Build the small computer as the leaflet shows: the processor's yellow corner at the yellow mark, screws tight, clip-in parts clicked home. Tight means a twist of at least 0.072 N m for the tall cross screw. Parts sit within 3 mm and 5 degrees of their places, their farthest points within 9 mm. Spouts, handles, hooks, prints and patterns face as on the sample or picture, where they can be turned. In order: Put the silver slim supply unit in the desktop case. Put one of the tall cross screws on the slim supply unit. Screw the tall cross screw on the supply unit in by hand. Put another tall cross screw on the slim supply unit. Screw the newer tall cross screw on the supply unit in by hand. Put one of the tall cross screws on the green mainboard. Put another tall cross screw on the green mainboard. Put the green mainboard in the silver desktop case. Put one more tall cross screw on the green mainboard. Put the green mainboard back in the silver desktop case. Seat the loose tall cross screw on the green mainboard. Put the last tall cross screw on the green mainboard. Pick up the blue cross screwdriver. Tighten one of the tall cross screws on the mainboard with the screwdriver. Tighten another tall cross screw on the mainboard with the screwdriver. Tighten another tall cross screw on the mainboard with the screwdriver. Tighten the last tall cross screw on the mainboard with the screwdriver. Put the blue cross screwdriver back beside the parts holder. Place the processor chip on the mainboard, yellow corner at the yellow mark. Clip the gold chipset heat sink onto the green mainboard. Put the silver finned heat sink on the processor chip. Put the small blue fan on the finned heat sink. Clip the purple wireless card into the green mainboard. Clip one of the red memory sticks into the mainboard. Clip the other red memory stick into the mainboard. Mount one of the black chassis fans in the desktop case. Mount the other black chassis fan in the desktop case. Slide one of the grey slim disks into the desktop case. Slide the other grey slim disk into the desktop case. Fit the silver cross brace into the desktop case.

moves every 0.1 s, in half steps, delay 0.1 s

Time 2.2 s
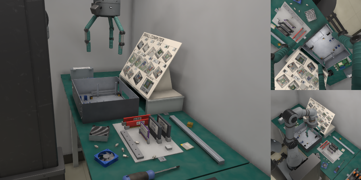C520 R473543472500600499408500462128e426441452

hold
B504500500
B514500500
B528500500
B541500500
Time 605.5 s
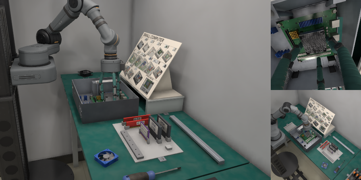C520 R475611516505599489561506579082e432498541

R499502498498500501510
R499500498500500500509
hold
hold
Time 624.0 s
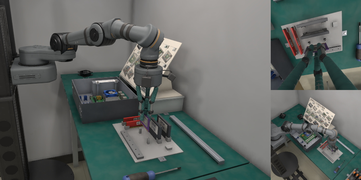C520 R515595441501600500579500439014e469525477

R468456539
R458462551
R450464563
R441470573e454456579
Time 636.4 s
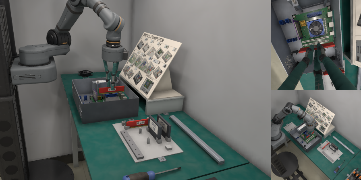C520 R475593506496600509561495579012e436492529

R496542506502500499500
R498524501
hold
hold
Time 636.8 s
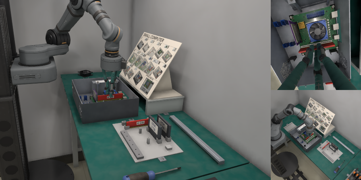C520 R474602507496599510561494579012e438495527

hold
R501514502499500503500
R501526502499502503500
R503526501
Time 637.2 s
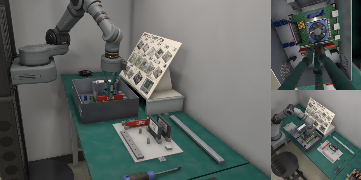C520 R474604508495599510561495579012e439496527

R500516500
R498508501
hold
hold
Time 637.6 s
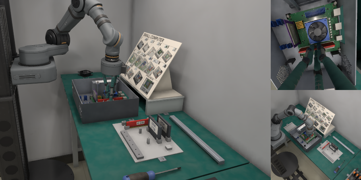C520 R474607508495599510561495579012e440498526

hold
hold
R500502500
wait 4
R500502500
hold
hold
R502502499500500500510
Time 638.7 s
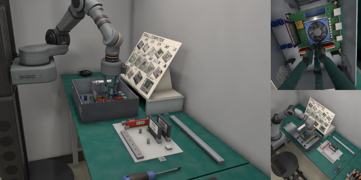C520 R474607508495599510561495579012e440498526

R502502499500500500506
hold
hold
R499500498
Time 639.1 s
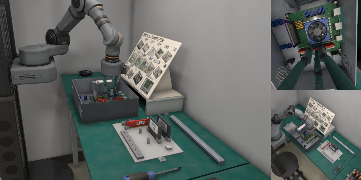C520 R474608507495599510561495579018e440498526

hold
hold
hold
R502488499
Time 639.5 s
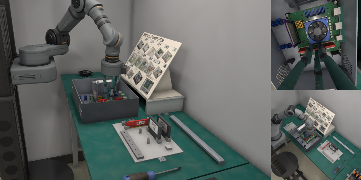C520 R474608507495599510561495579018e440498526

R501478497498500501500
R502478495495500498500
R502486495490500496500
R501496493487500494500
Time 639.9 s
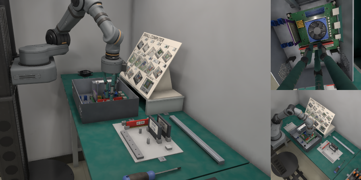C520 R474604507496600508562496579018e439496527

R500500494487500494500
R500502496
R501500497497500499500
hold
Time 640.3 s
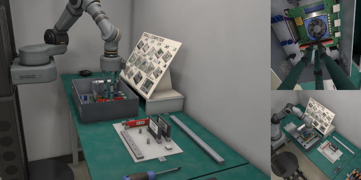C520 R475604506499600500561500579018e436495531

hold
hold
hold
R500504500
